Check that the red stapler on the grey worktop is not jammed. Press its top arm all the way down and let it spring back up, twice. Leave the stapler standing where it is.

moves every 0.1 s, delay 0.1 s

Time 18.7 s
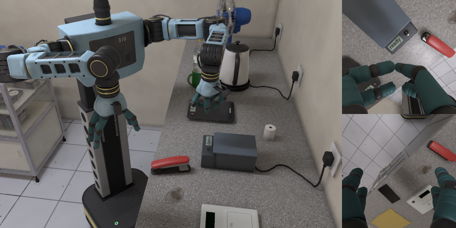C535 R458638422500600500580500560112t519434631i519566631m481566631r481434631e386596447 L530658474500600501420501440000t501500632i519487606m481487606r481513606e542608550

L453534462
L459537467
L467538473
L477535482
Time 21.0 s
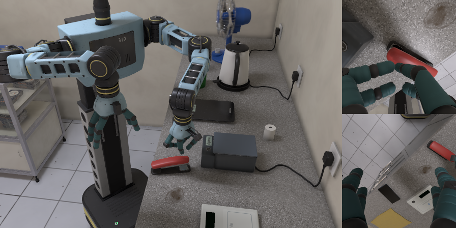C535 R458638422500600500580500560112t519434631i519566631m481566631r481434631e386596447 L509687456500600500420500440000t501500632i519487606m481487606r481513606e527621530

L500526502
L500520502
L499515502
L499510502
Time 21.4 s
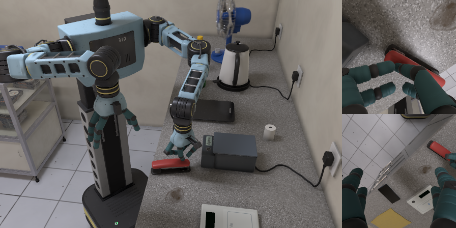C535 R458638422500600500580500560112t519434631i519566631m481566631r481434631e386596447 L509695455500600499420499440000t501497631i519487606m481487606r481513606e526626529

hold
L500501503t500504502
L501493503501500500500t500505502
L501484503t500506502
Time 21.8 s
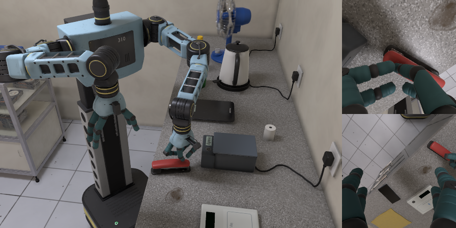C535 R458638422500600500580500560112t519434631i519566631m481566631r481434631e386596446 L509695455500600499420500440000t502497631i519487606m481487606r481513606e526625529

L500477502t499506502
L499477502
L499482502
L500492502t500499500
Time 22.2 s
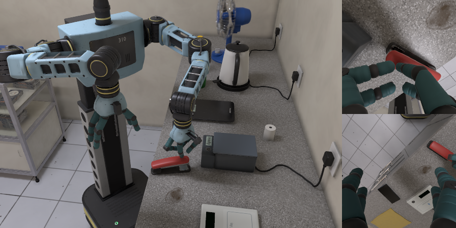C535 R458638422500600500580500560112t519434631i519566631m481566631r481434631e386596447 L509688456500600500420500440000t501503633i519487606m481487606r481513606e527622530

L501501501t500497499
L501511501
L500518501
L500521502
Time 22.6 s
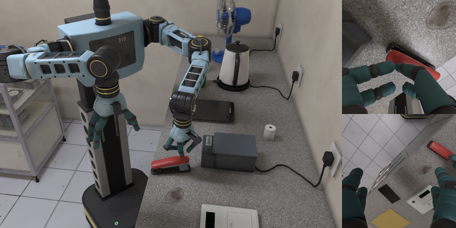C535 R458638422500600500580500560112t519434631i519566631m481566631r481434631e386596447 L509691455500600500420500440000t501500632i519487606m481487606r481513606e526623530

L499520502
L499516502
L499512502
Lt500503501
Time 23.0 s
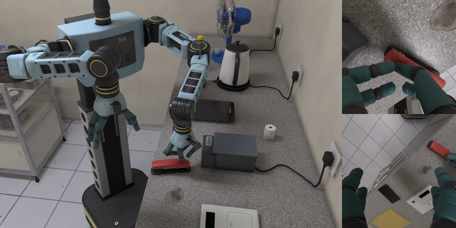C535 R458638422500600500580500560112t519434631i519566631m481566631r481434631e386596447 L509695455500600499420500440000t501497631i519487606m481487606r481513606e526626529

L500508503t500505502
hold
hold
L501500503t500507503
L501491503t500508503
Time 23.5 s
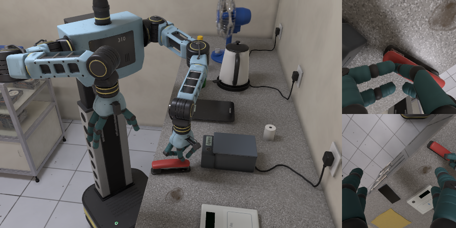C535 R457638422500600500580500560112t519434631i519566631m481566631r481434631e386596446 L509695455500600499420500440000t501496631i519487606m481487606r481513606e526626529

L501479503t500509503e503487502
L500467503t499508503
L499455504
L498446506t500501501
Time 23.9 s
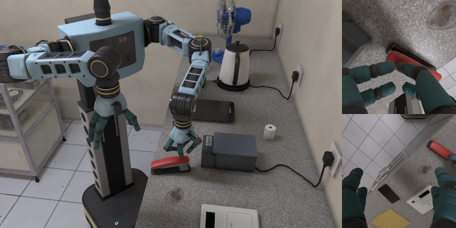C535 R458638422500600500580500560112t519434631i519566631m481566631r481434631e386596447 L509687456500600499420500440002t501505634i519487606m481487606r481513606e527621530

L497441511t500496499
L497442515t500495498
L497452518
L498464517
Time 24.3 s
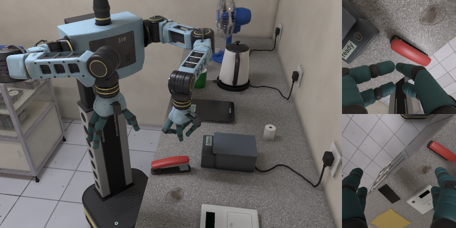C535 R458638422500600500580500560112t519434631i519566631m481566631r481434631e386596447 L508668459500600499420500440000t501500633i519487606m481487606r481513606e530612533

L498479513
L499489507
hold
hold
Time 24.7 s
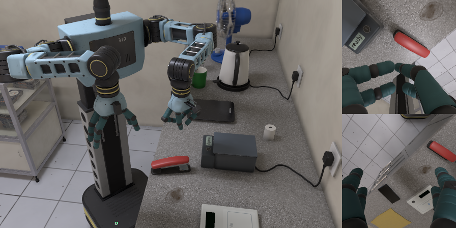C535 R458638422500600500580500560112t519434631i519566631m481566631r481434631e386596447 L507663462500600499420500440000t501500632i519487606m481487606r481513606e532610535

hold
hold
Lt501503501i500499503m500498503r500502503
Lt505519505i500488515m500488515r500512515
Lt511541506i500469525m500468525r500532525
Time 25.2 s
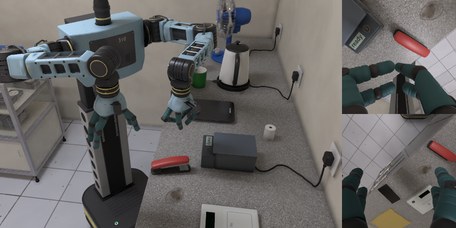C535 R458638422500600500580500560112t519434631i519566631m481566631r481434631e386596447 L507663462500600500420500440003t502504634i519485610m481485610r481515609e532609535

Lt514556500i500456523m500456523r500544523
Lt512548494i500461513m500461513r500539513
hold
Lt504513495i500485499m500485499r500515499
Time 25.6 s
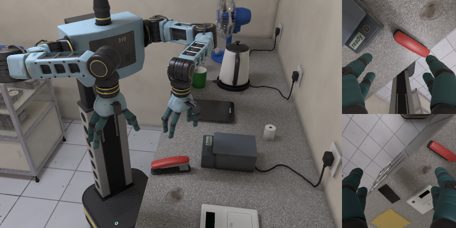C535 R458638422500600500580500560112t519434631i519566631m481566631r481434631e386596447 L507663462500600500420500440097t516558634i519445632m481445632r481556632e532609535

hold
hold
hold
hold
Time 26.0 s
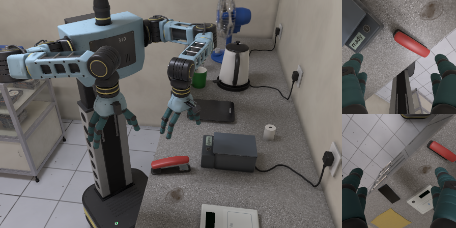C535 R458638422500600500580500560112t519434631i519566631m481566631r481434631e386596447 L507663462500600500420500440112t518566631i519434631m481434631r481566631e532609535

hold
hold
hold
hold
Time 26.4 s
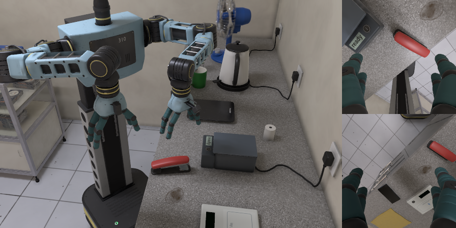C535 R458638422500600500580500560112t519434631i519566631m481566631r481434631e386596447 L507663462500600500420500440112t518566631i519434631m481434631r481566631e532609535

hold
hold
hold
hold
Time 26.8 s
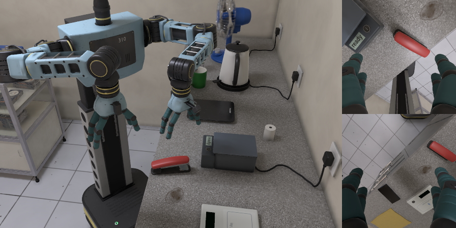C535 R458638422500600500580500560112t519434631i519566631m481566631r481434631e386596447 L507663462500600500420500440112t518566631i519434631m481434631r481566631e532609535

done
